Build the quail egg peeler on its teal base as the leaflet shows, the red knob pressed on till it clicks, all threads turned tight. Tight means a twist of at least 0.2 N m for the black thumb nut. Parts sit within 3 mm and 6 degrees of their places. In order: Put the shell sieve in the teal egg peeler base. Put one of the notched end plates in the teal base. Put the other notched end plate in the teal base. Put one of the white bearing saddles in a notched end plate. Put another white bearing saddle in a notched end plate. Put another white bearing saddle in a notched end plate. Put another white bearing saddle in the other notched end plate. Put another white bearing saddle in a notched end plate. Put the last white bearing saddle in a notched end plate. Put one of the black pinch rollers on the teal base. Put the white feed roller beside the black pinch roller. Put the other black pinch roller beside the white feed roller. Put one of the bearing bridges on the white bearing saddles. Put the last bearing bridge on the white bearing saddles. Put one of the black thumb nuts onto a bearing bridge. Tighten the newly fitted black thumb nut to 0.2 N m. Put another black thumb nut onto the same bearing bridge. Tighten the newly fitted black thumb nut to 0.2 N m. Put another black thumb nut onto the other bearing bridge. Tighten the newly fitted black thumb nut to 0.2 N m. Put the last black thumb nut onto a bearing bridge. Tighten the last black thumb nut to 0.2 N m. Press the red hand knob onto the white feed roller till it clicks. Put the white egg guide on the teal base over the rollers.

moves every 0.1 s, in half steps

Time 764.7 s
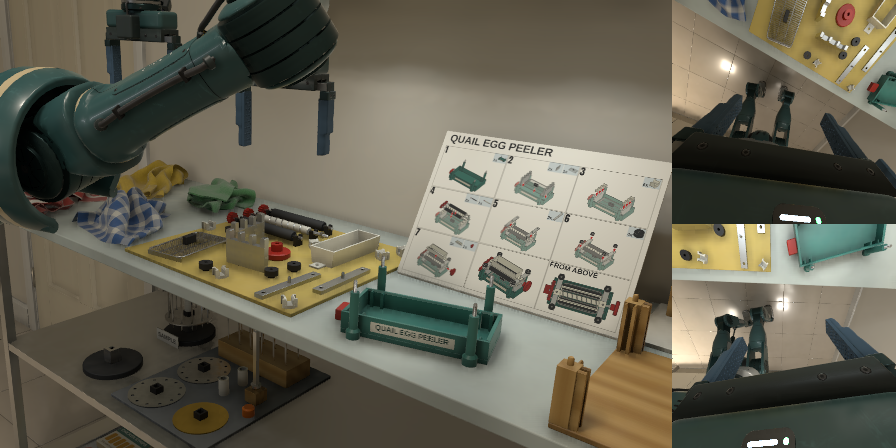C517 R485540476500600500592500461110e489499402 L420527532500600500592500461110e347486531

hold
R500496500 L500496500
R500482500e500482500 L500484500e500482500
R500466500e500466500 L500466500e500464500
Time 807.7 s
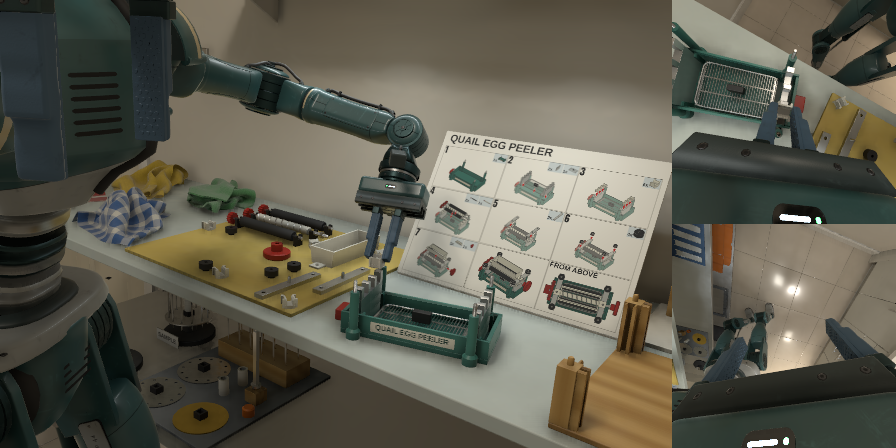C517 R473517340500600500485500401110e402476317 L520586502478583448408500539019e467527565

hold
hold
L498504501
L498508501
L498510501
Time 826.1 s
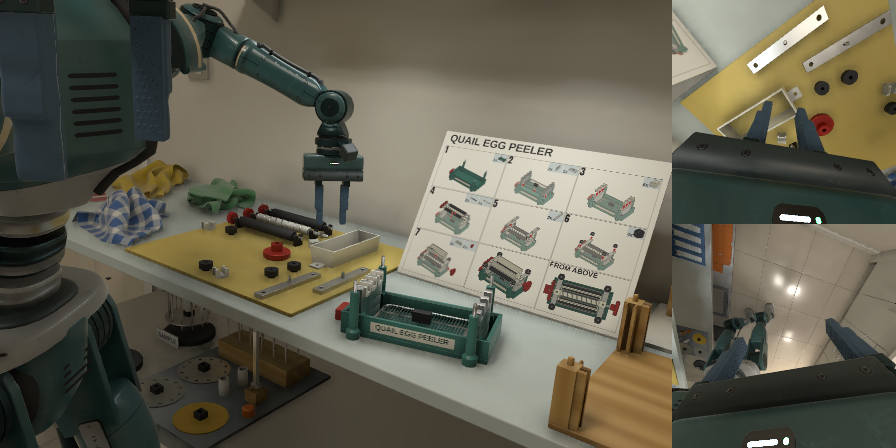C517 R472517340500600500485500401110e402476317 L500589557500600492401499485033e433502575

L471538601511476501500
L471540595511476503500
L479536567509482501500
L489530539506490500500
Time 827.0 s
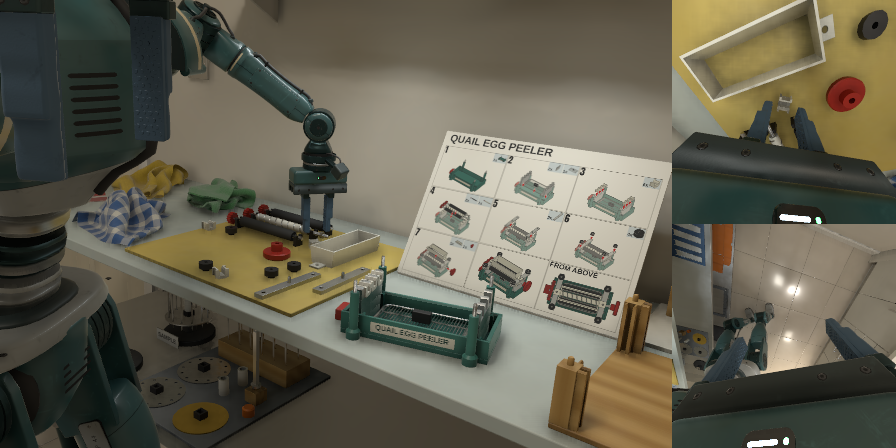C517 R473517340500600500485500401110e402476317 L493599578500600500405500467033e432501575

L499516498
L499534496
L499538496
L497530499
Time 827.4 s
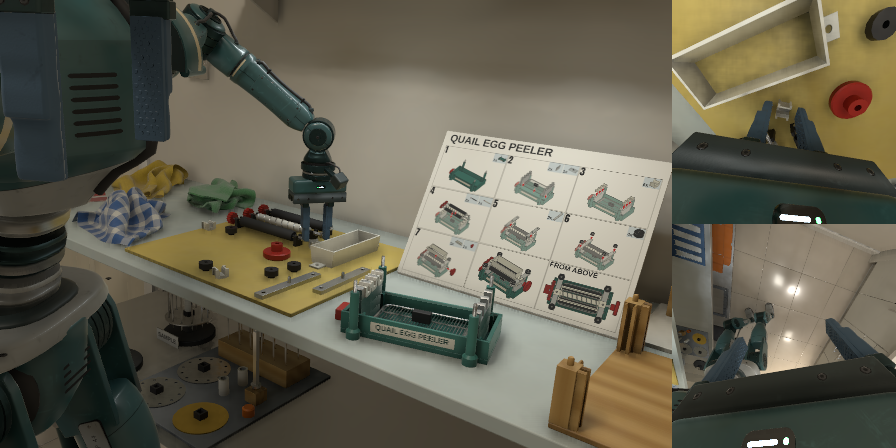C517 R473517340500600500485500401110e402476317 L493604578500600500405500467033e435503575

L498516501
L500504500500498500500
hold
hold
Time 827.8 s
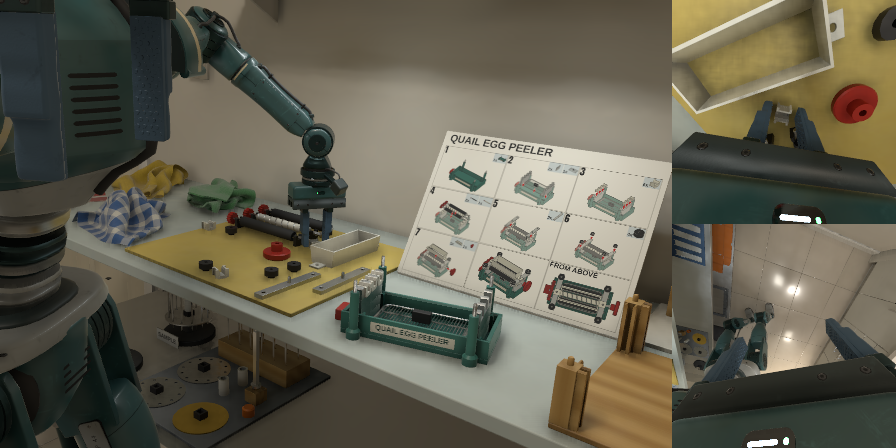C517 R473517340500600500485500401110e402476317 L493607578500600500406500467033e436504575

hold
L500500500500500500467
hold
hold
hold
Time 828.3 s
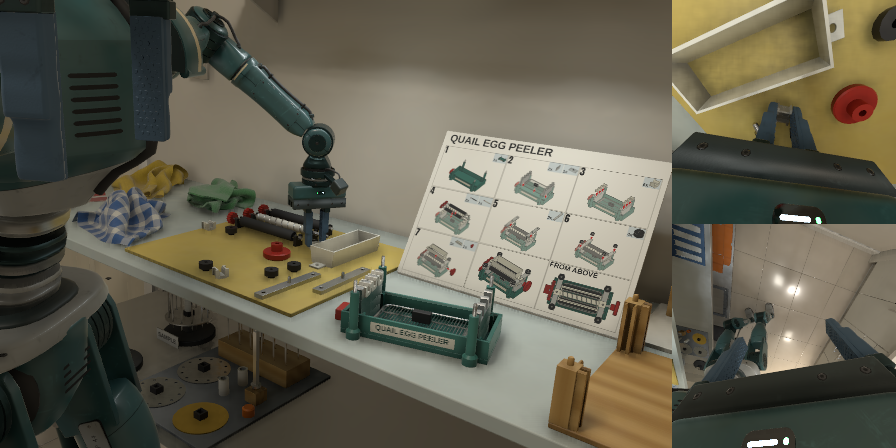C517 R473517340500600500485500401110e402476317 L493607578500600500406500467019e436504575

hold
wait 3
L500474500
L505448494500502500500
L521434473500506500500
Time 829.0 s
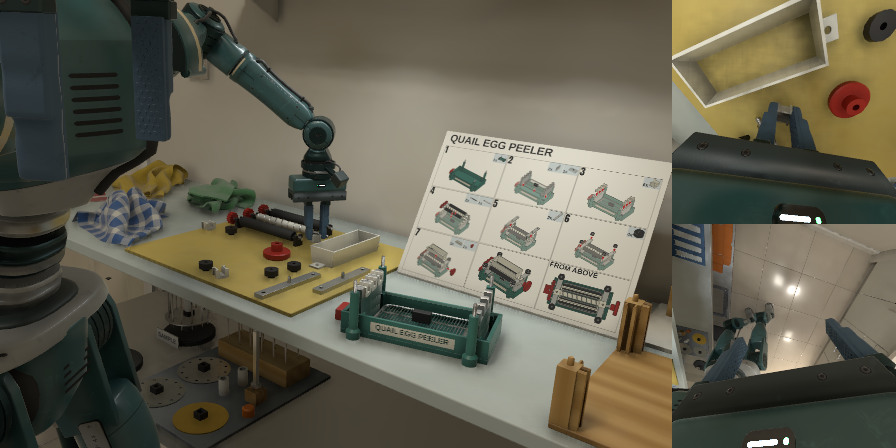C517 R473517340500600500485500401110e402476317 L493603578500600500406500467019e433501575

L538436448501512502500
L552450430501516502500
L561464418500518500500
L565472411498520501500
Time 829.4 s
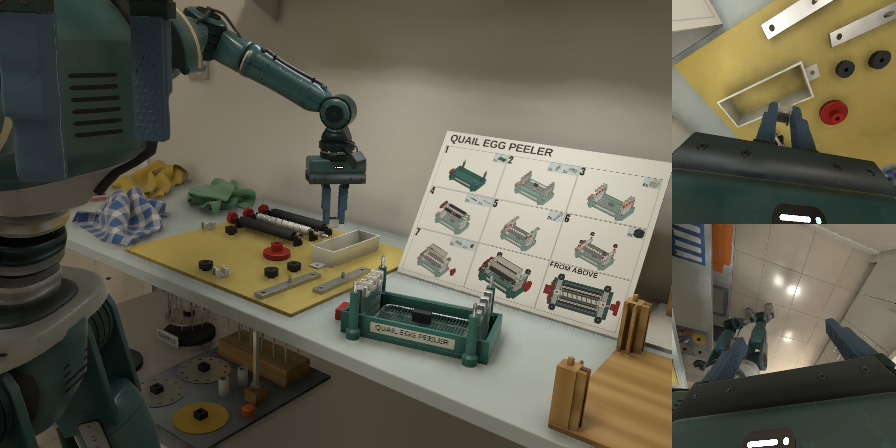C517 R473517340500600500485500401110e402476317 L504590563499600501403499478019e437504575

L565476411498520501500
L565478413500518500500
L565480413499518498500
L565484411499520498500
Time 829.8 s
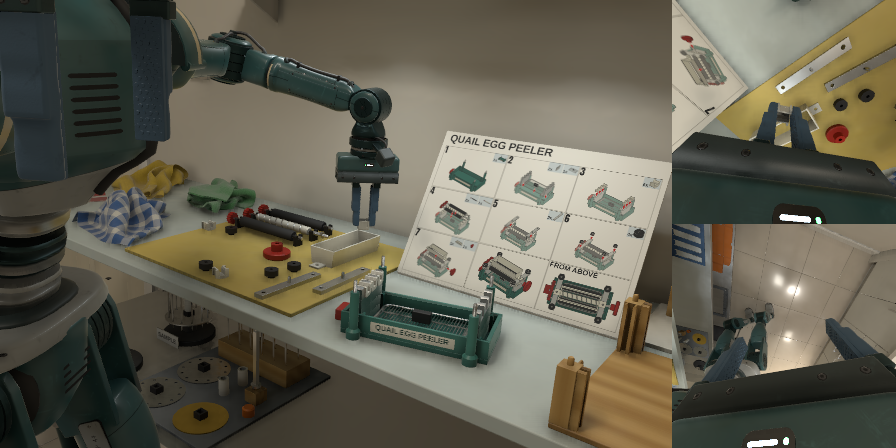C517 R473517340500600500485500401110e402476317 L518585544499600500400499492019e451515573

L563488412500520500500e580542469
L564490409500520500500
L566490410500520500500
L565496411500520500500
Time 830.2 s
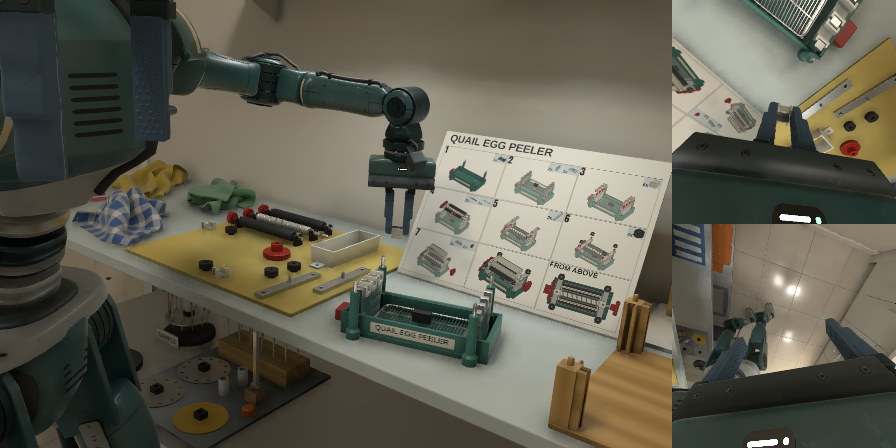C517 R473517340500600500485500401110e402476317 L530582527499600500400499506019e469524565

L566498408499520498500
L565502411499520498500
L565506411500520500500
L565508411500520500500
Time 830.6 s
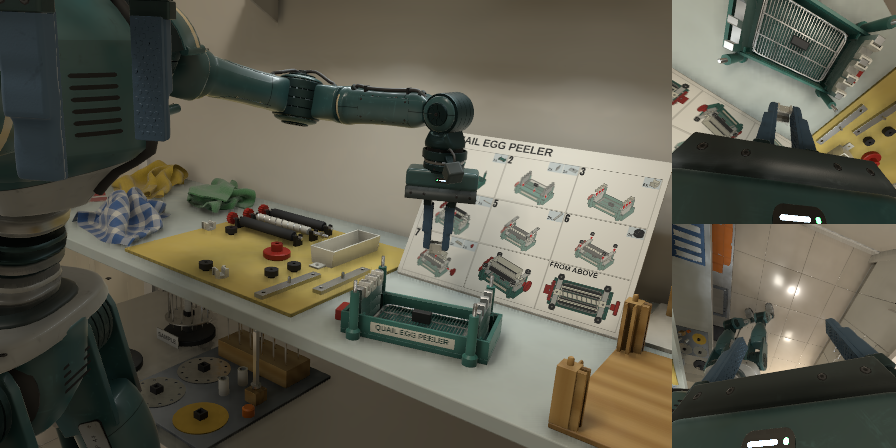C517 R472517340500600500485500401110e402476317 L546582505499600500403499523019e487530549

L563510412499520498500
L562510416499518498500
L554512425499516498500
L533520452499512498500
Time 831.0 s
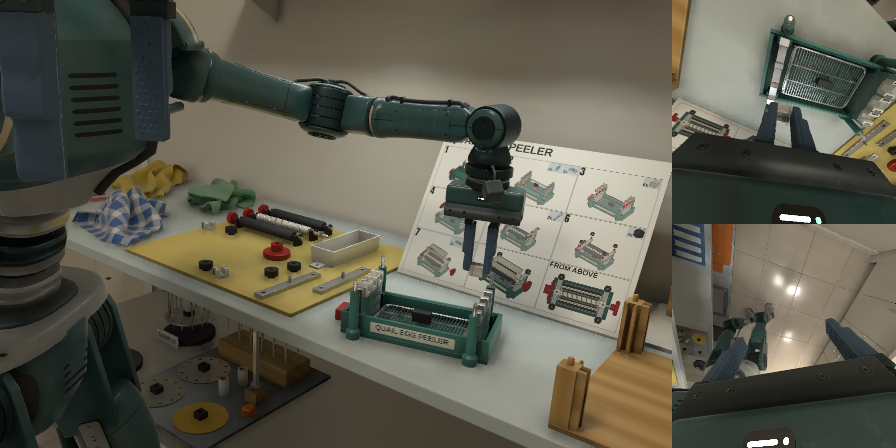C517 R473517340500600500485500401110e402476317 L559585487499600500407499536019e499532530

L515524481
L504518499
hold
hold
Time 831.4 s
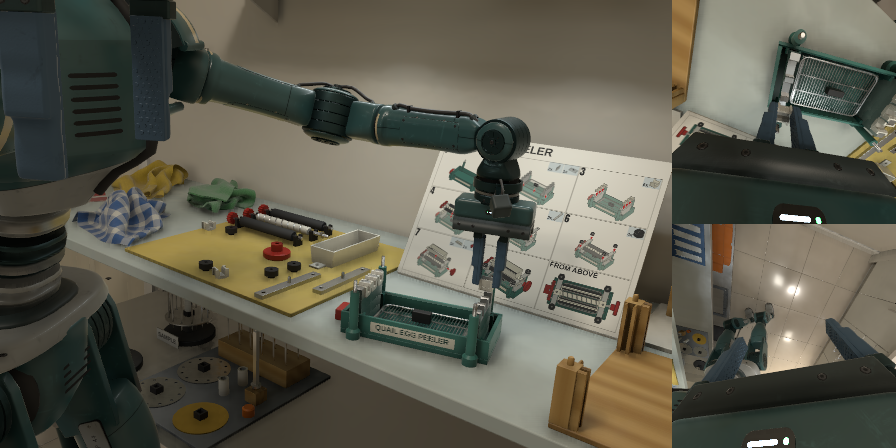C517 R473517340500600500485500401110e402476317 L561588485500600500408500538019e500533527

L500500500
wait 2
L502500499
L501502497
L501510497
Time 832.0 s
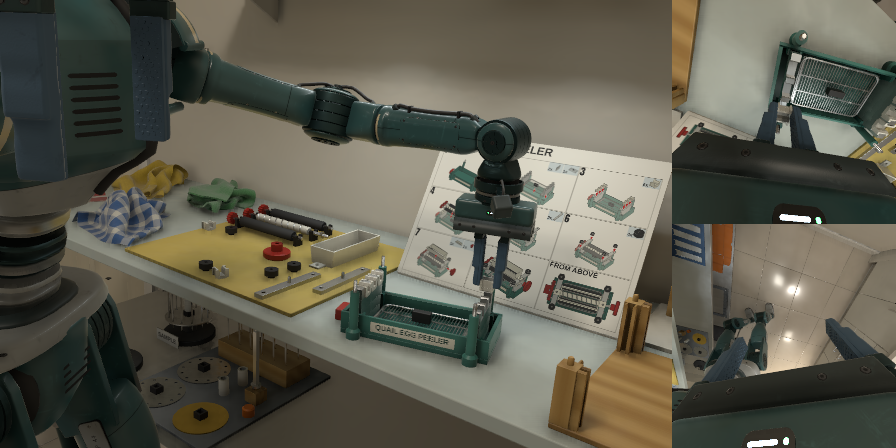C517 R473517340500600500485500401110e402476317 L562588484500600500408500538019e500533527

L500520500
L500528500
L499530498
L500520500
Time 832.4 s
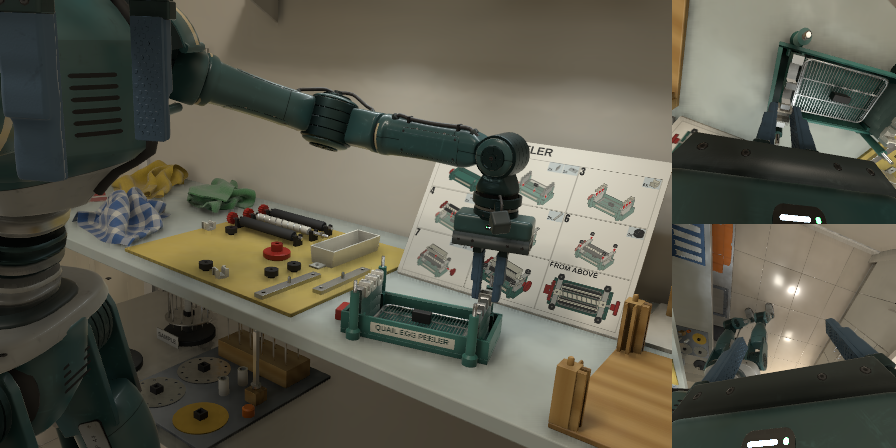C517 R473517340500600500485500401110e402476317 L561594484499600500408499538019e500535526

hold
hold
L500502500500500500511
hold
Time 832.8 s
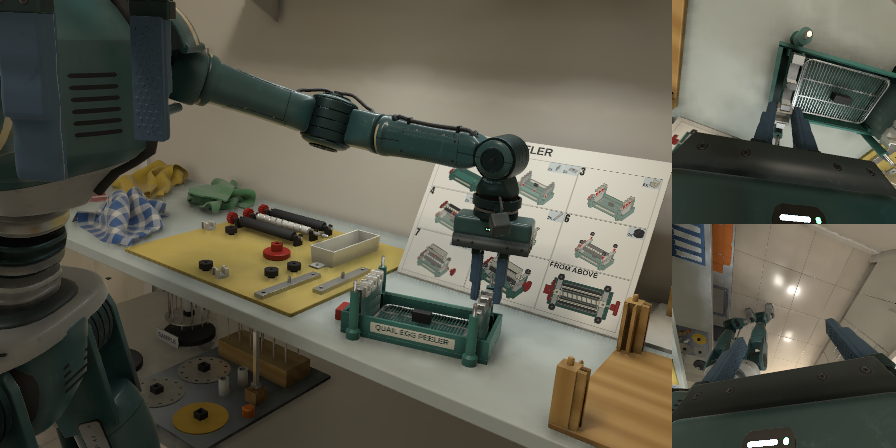C517 R473517340500600500485500401110e402476317 L562594484499600500408500538027e499536526

hold
hold
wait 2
L500476500
L499450503500496500500
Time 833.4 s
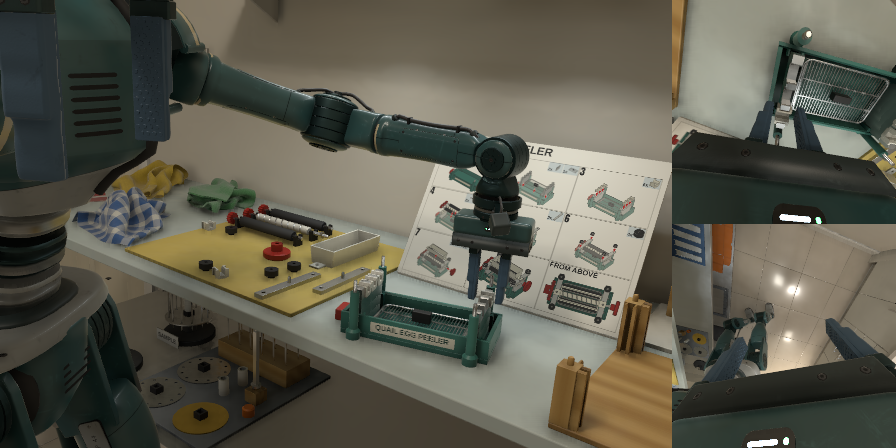C517 R473517340500600500485500401110e402476317 L562593484499600500408499538030e500535526

L488438521503478501500e496470528
L473444540503460501500
L463472557504442501500
L456506566505430503500
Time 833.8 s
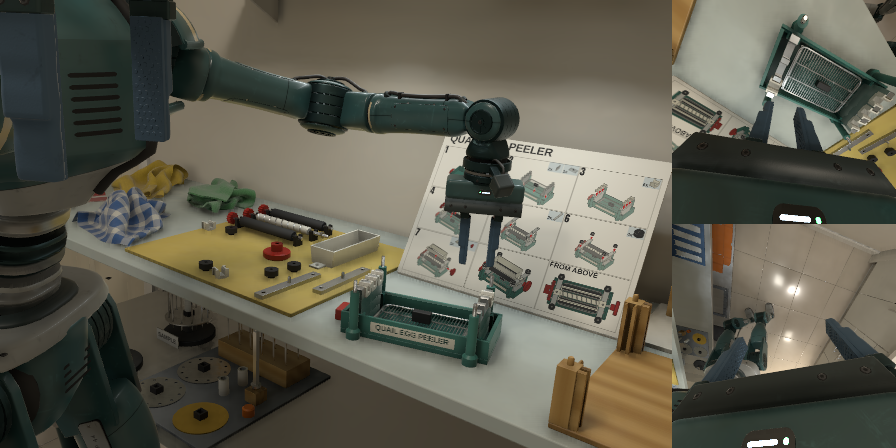C517 R472517340500600500485500401110e402476317 L556582492499600502401499511030e497531535

L452522569505428503500
L450522570505426503500
L447522571505426503500
L443520568505426503500
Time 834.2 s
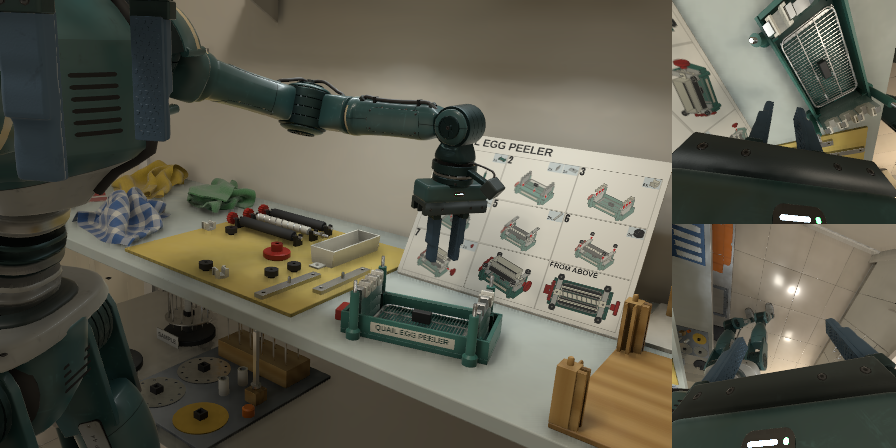C517 R473517340500600500485500401110e402476317 L546587507496600505410498457030e487533548

L433518567505426503500
L421516564505428503500e435484562
L413512556505436503500
L406508548503442503500
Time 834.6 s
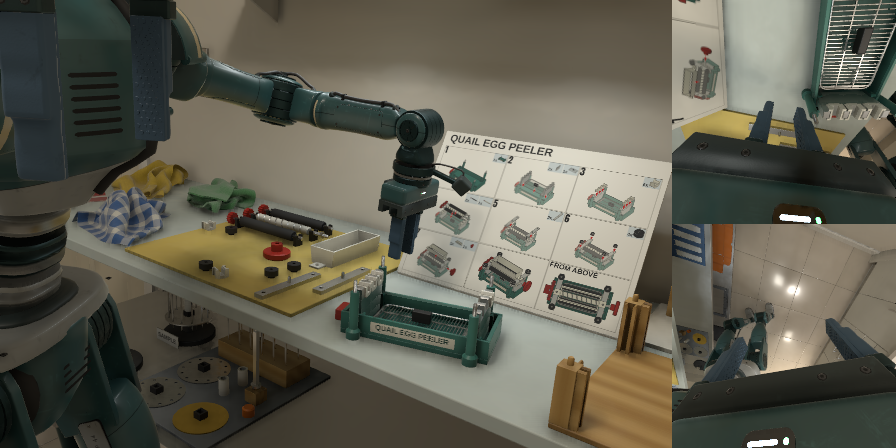C517 R473517340500600500485500401110e402476317 L529590520492600505443500417030e472530561

L401504539501450504500
L401500531501458504500
L399500525501462504500
L397500519501464504500
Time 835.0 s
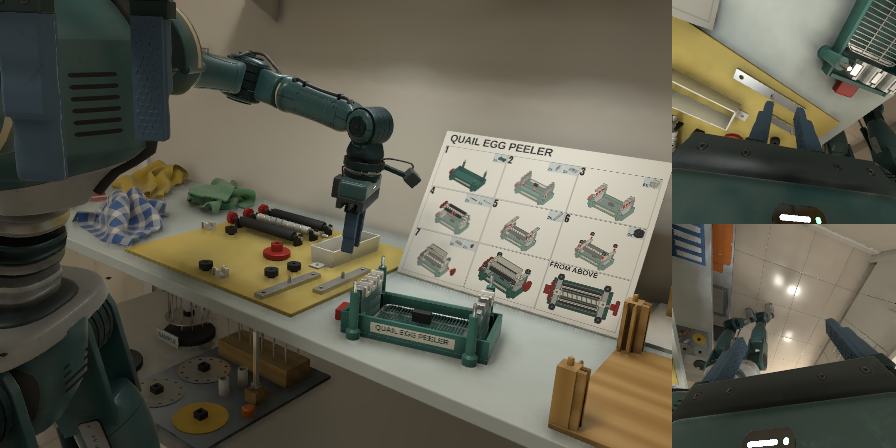C517 R473517340500600500485500401110e402476317 L507591528489599503474500403030e456521571

L395502518499464504500
L396504515499462503500
L395508514499460503500
L395510512499458504500
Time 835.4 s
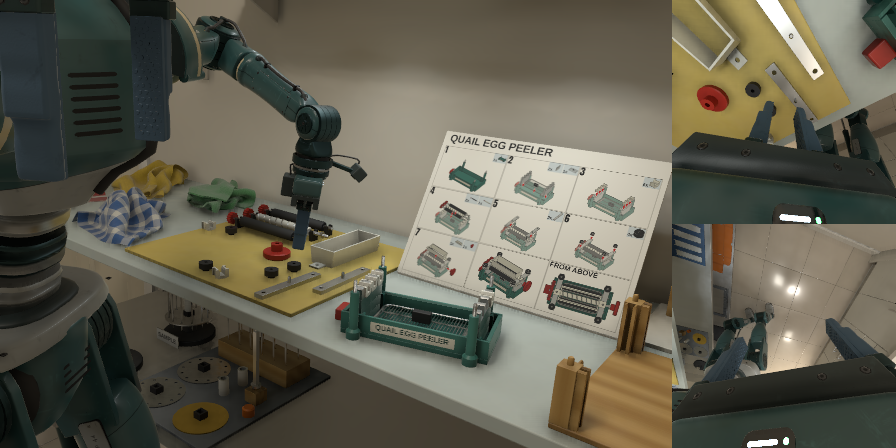C517 R472517340500600500485500401110e402476317 L484592531487599500503500400030e440505575

L394514510499456504500e438434496
L395516507499456504500
L399518504499456504500
L405518504499458504500
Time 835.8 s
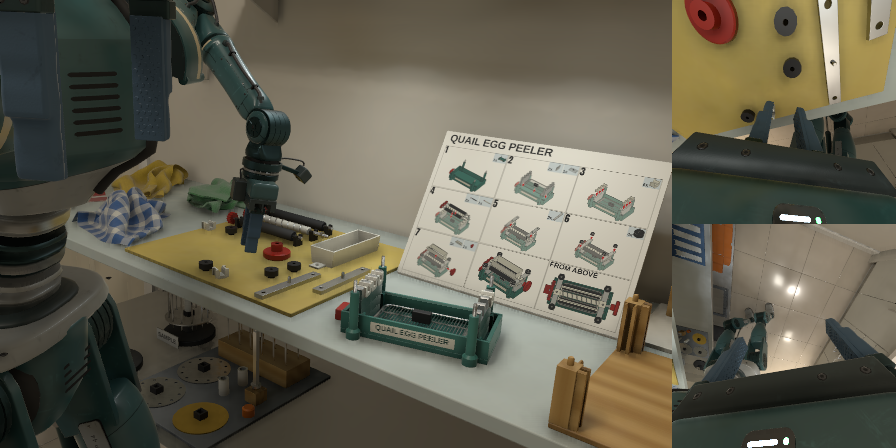C517 R472517340500600500485500401110e402476317 L462595533485599495536501407030e429491573

L432520502499468503500
L463520501498482501500
L484514501
hold
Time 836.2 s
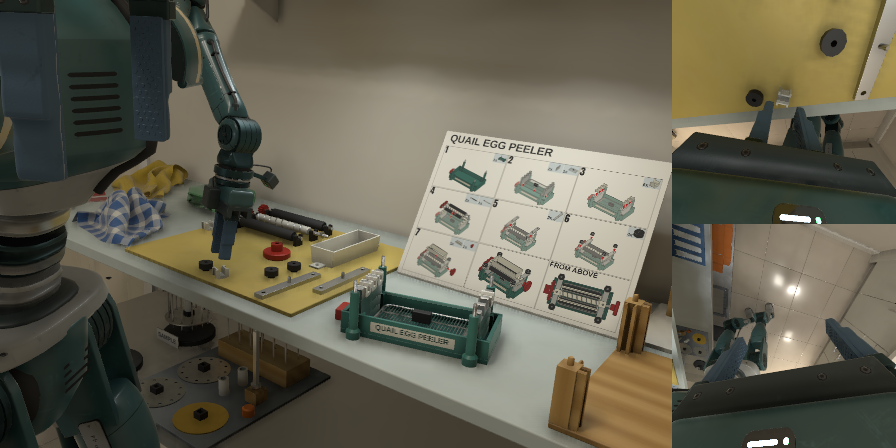C517 R473517340500600500485500401110e402476317 L452599533485599492550500414030e426487572

L500500500501500502500
hold
hold
L501518502
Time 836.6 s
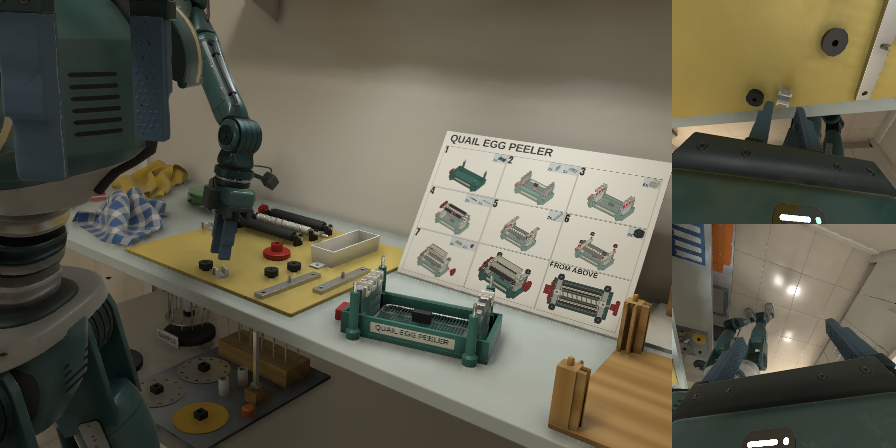C517 R473517340500600500485500401110e402476317 L451599533484598492550501414030e426488572

L501534504
L499536504
L499528503
L499516498
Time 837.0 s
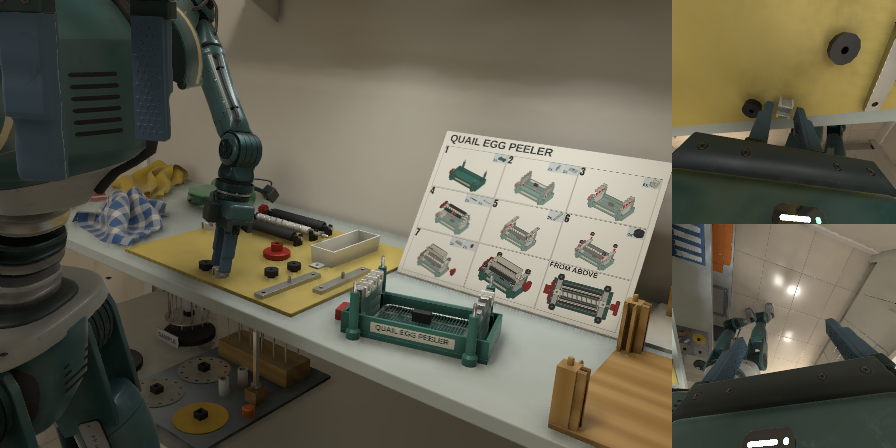C517 R473517340500600500485500401110e402476317 L452606534484598492550501414030e430493574

hold
L500500500
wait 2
L500500500499500498470
hold
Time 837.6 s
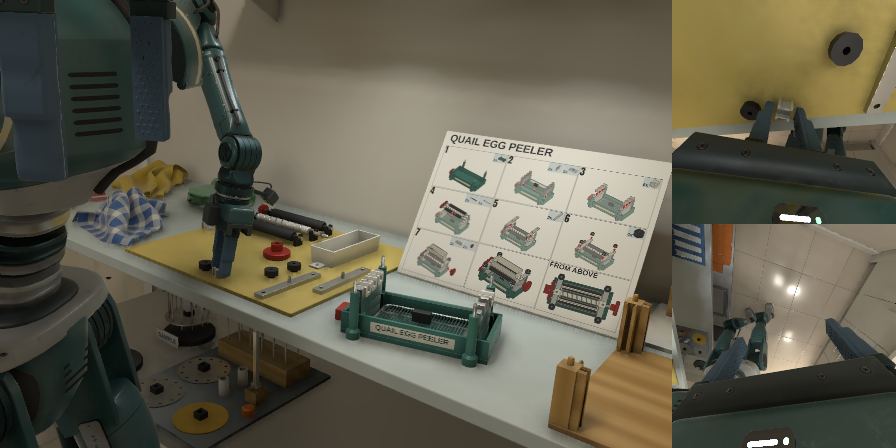C517 R473517340500600500485500401110e402476317 L452606533485598492550500414028e431493574

hold
hold
hold
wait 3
L513482500500496500500
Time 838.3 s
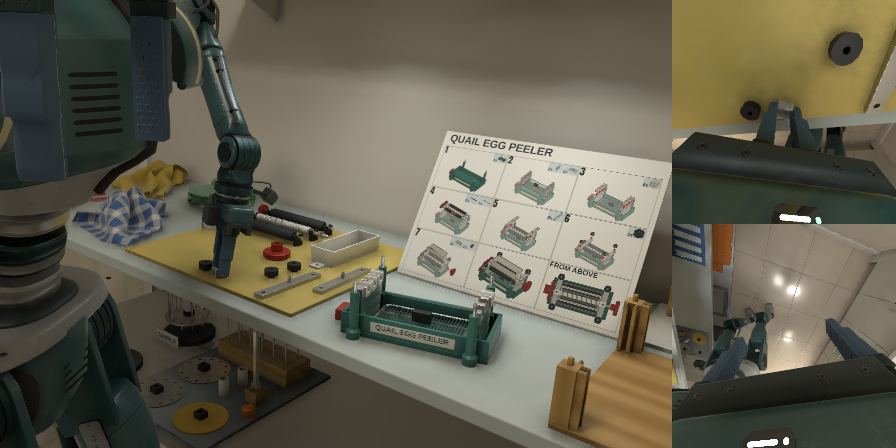C517 R473517340500600500485500401110e402476317 L452606533485599492550500414019e431493574

L530466501500492500500
L561468500501486502500e494510502
L590478499501480502500
L605482501500478500500
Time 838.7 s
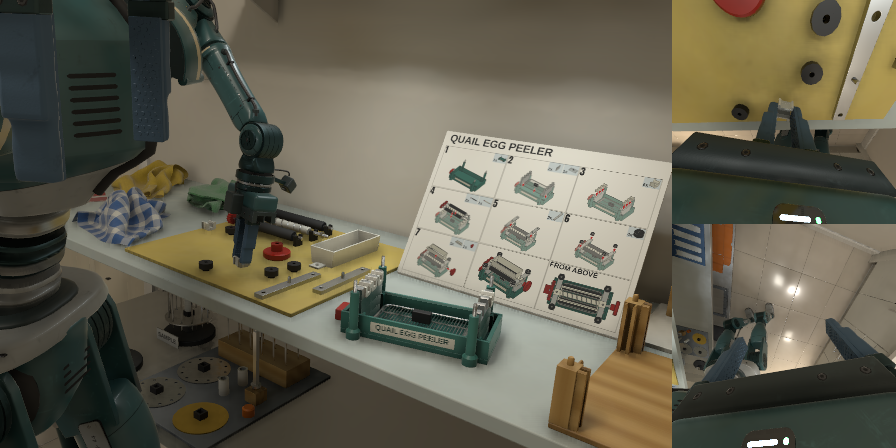C517 R472517340500600500485500401110e402476317 L464600533485598490559501419019e430495574

L607484500499476498500
L608484496499476498500
L606484490500478500500
L606484484502480499500
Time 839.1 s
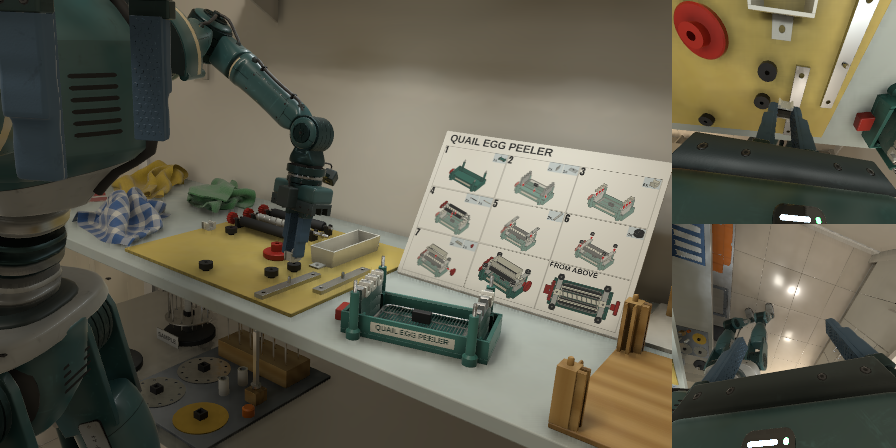C517 R472517340500600500485500401110e402476317 L487596533487598488572501430019e439506575

L604486478502482499500
L604486470499486498500
L600488465499488498500
L598488457500490500500e580554467
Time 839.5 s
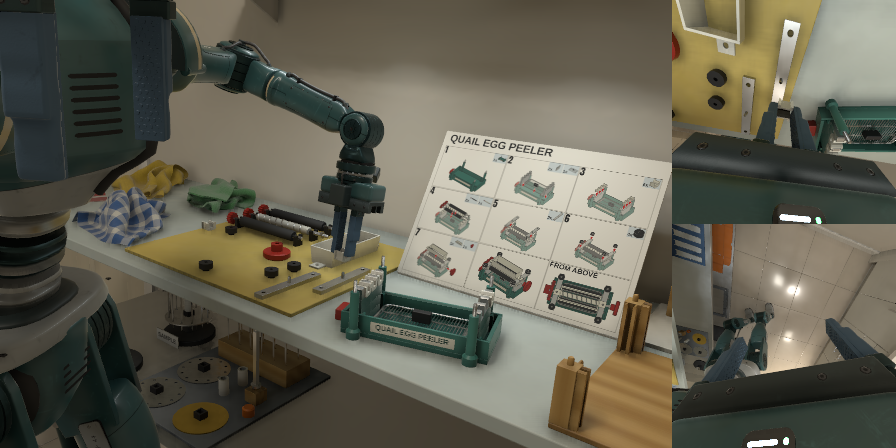C517 R473517340500600500485500401110e402476317 L509593527489598486579501439019e454519572

L596490451502492499500e584546459
L592490446502494499500
L589490441499492498500
L585490436499492498500
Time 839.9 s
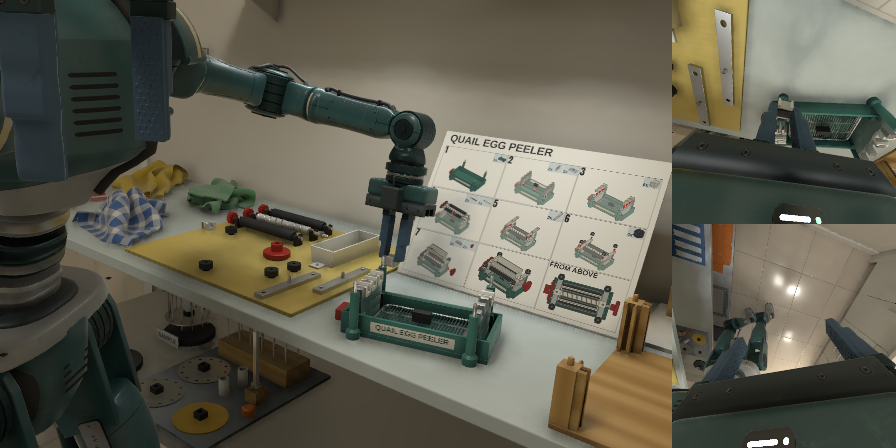C517 R473517340500600500485500401110e402476317 L530591515489598486583501444019e472529562

L582488433499492498500
L576486426501490497500
L569484420502486499500
L564484415500486500500
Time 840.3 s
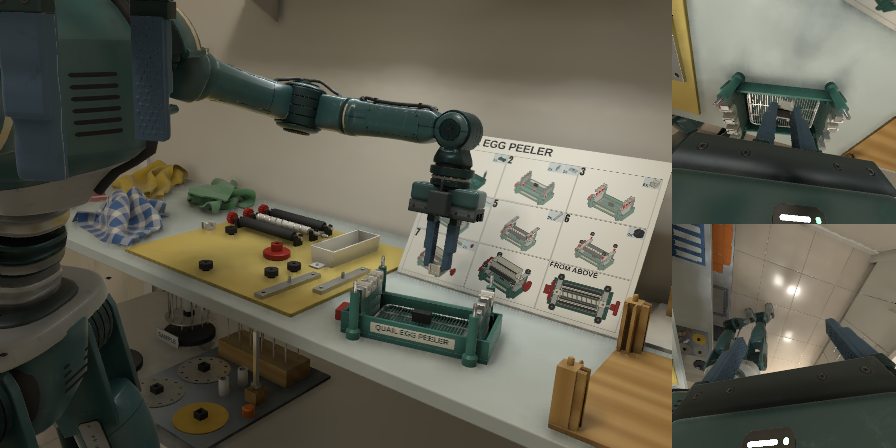C517 R473517340500600500485500401110e402476317 L547588500490598486587501451019e488533546

L558482411499484498500
L551484413499484498500
L543490422499486498500
L527506452
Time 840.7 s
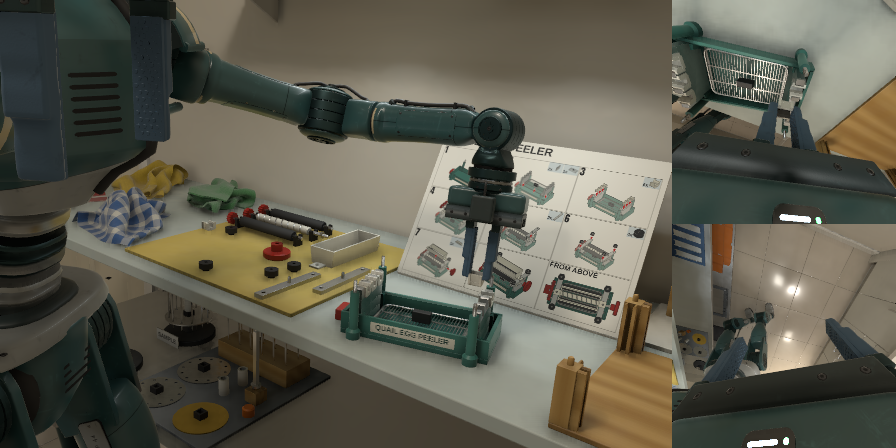C517 R473517340500600500485500401110e402476317 L558585481492598484592501461019e499533529

L511518480500496500500
L501516497500498500500
hold
hold
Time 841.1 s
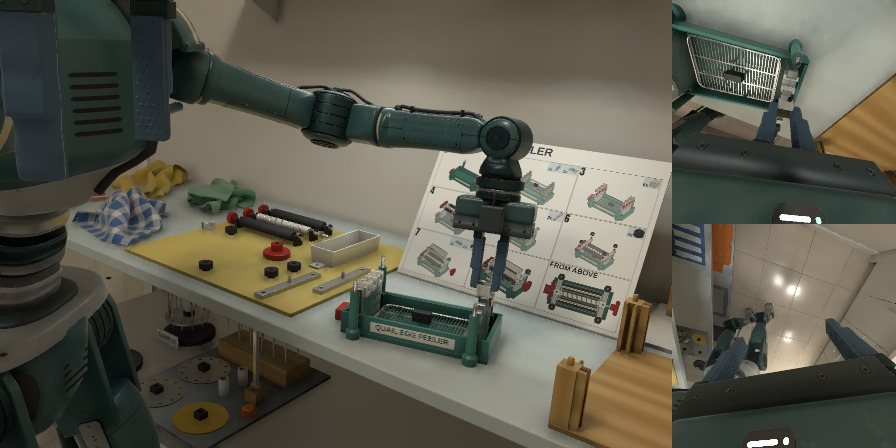C517 R473517340500600500485500401110e402476317 L559587479493599484593501462019e500534527

hold
hold
L500502500
L499504498499502498500
L499508498
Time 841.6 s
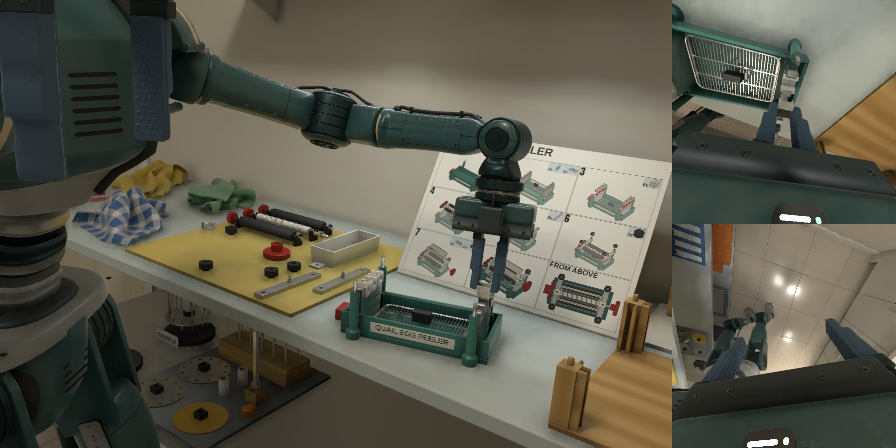C517 R473517340500600500485500401110e402476317 L559588478493599484592500461019e499535527

L500508500e501496502
L500510500
L501514502
L500524500
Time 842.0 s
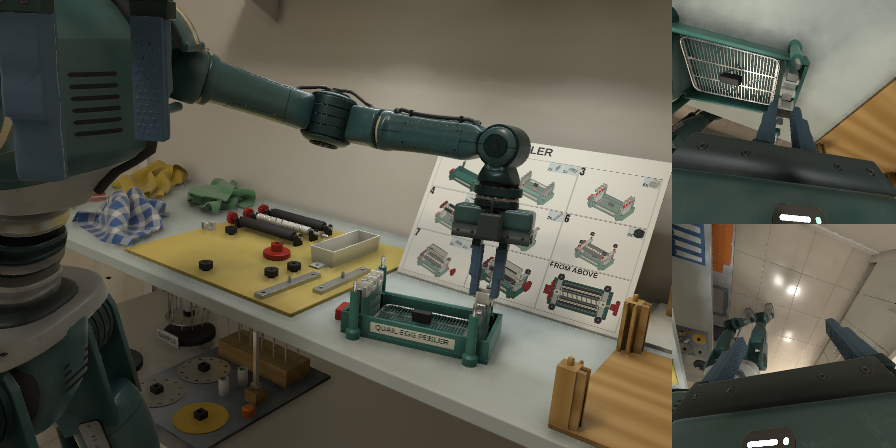C517 R473517340500600500485500401110e402476317 L559591479494599484592500461019e499535527

L500528500
L499520498
hold
hold
L500502500500500500511
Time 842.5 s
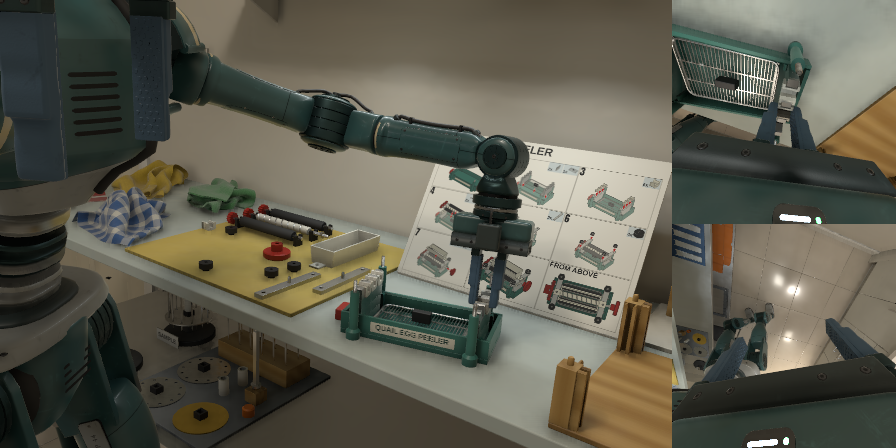C517 R472517340500600500485500401110e402476317 L559594479494599484592500461019e499536526

hold
L500500500
hold
hold
L500500500
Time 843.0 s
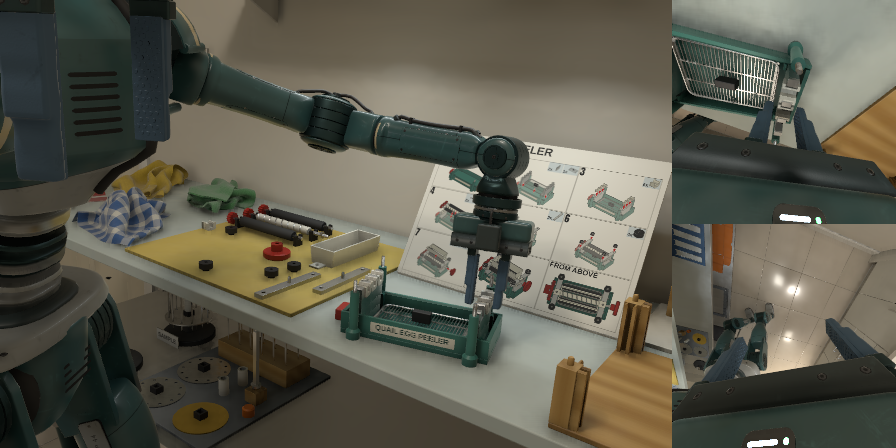C517 R473517340500600500485500401110e402476317 L559594478493599484592500461030e499536526

hold
hold
L500474500500500500503
L495450506
L475444527500502500500
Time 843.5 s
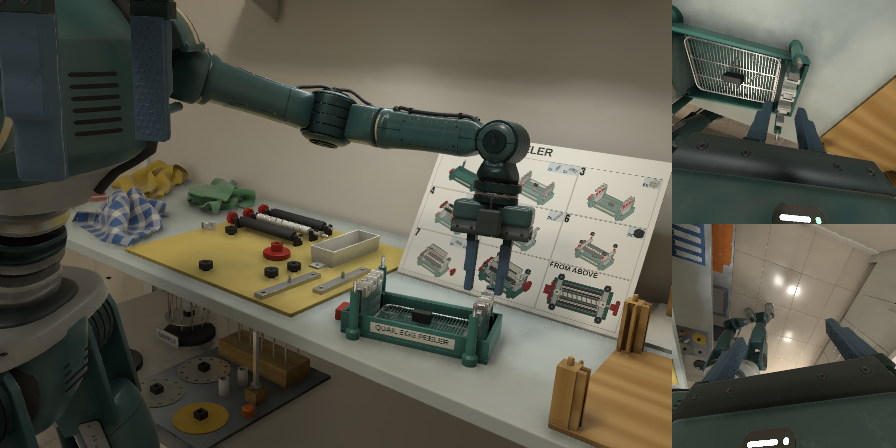C517 R473517340500600500485500401110e402476317 L558587479494599484592500461033e499534528

L451452551502504499500
L433470569502504499500
L425488576502504499500
L422496579503506501500e435484587
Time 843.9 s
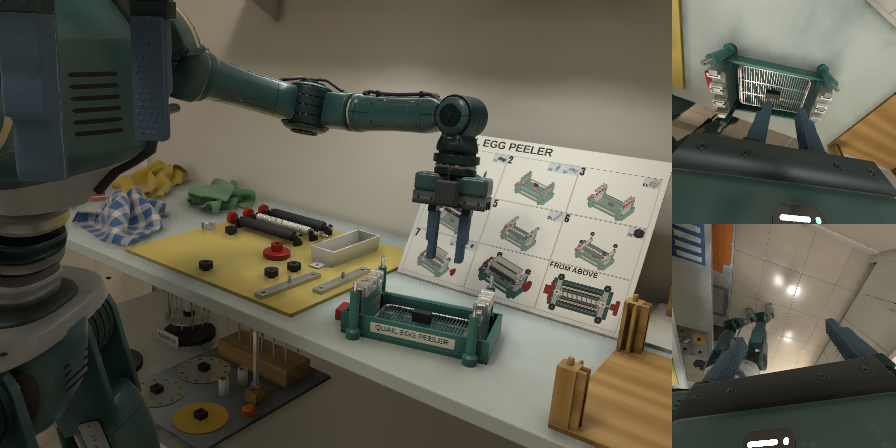C517 R473517340500600500485500401110e402476317 L544582494494599486591499458033e489532545

L422496579503506501500
L420498579503506501500
L420500579502506499500
L420500579504504499500
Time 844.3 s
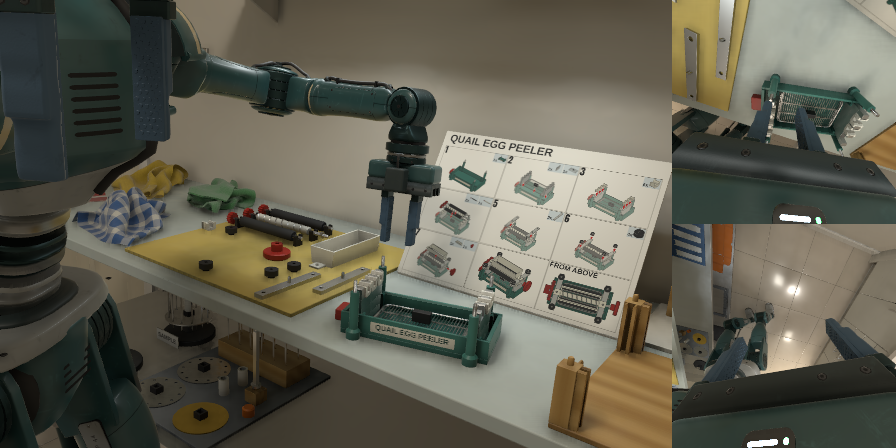C517 R473517340500600500485500401110e402476317 L527581511495599488589499455033e473527562

L422500579504504501500
L422502579503506501500
L422504579502506499500
L422504579504506499500
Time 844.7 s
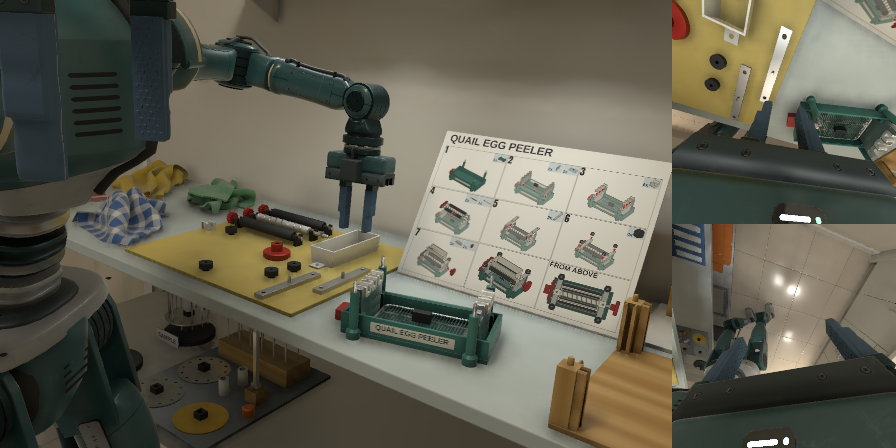C517 R473517340500600500485500401110e402476317 L509582528495599491587500451033e453516573

L422504579
L424506578502506499500
L424508578502506499500e415436501
L422510579504506499500
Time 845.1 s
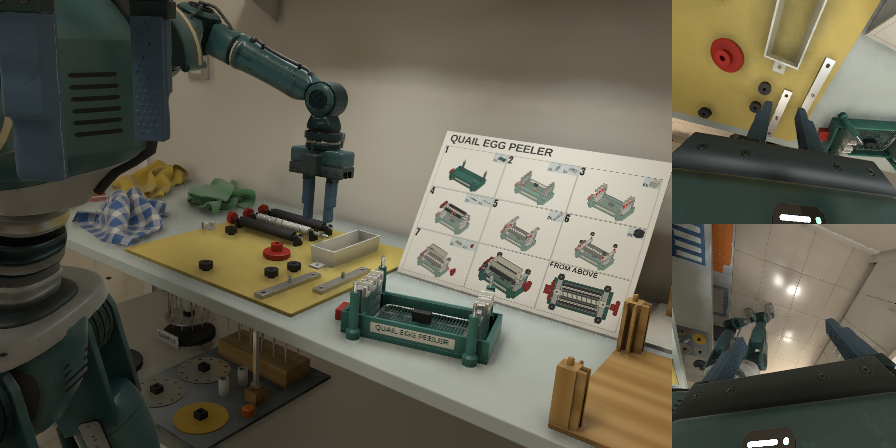C517 R473517340500600500485500401110e402476317 L493583545496600493585500448033e433501575

L422510579504504499500
L422512579504504501500
L424512578503506501500
L422514579502506499500e441464478
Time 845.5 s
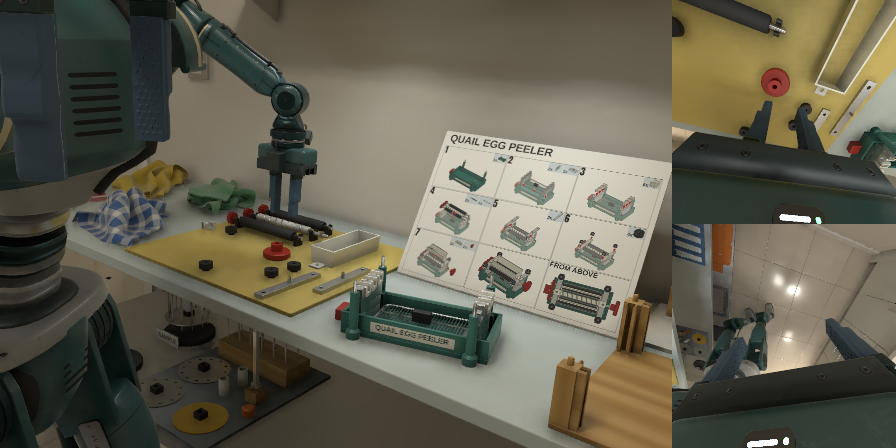C517 R473517340500600500485500401110e402476317 L476586562496600495583500445033e418489572

L422514579504504499500e445474479
L424516578504504499500
L424518578504506499500
L424518578504506499500
